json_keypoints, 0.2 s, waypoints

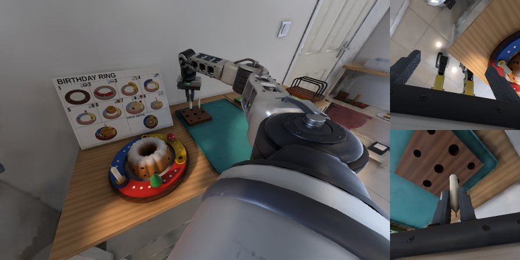R 488 -584 112, 9 -18 -98, 90 44 0, 14. L 465 91 235, 0 0 -100, 0 -100 0, 110. Base. Head -54 40. Camera 90 -69 437, 45 -62 -64, -81 -58 0
{"right": {"points": [477.2, -561.7, 229.3, 473.2, -591.1, 111.8, 503.6, -576.1, 111.9]}, "left": {"points": [465.1, 91.1, 355.0, 465.1, 26.1, 235.0, 465.0, 156.1, 234.9]}, "base": [0.0, 0.0, 0.000], "head": [-0.949, 0.699]}

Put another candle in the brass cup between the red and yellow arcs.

{"right": {"points": [450.2, -517.1, 239.5, 447.9, -544.7, 121.8, 473.8, -531.9, 121.9]}, "left": {"points": [464.9, 91.2, 354.9, 464.9, 26.2, 234.9, 464.9, 156.2, 234.9]}}
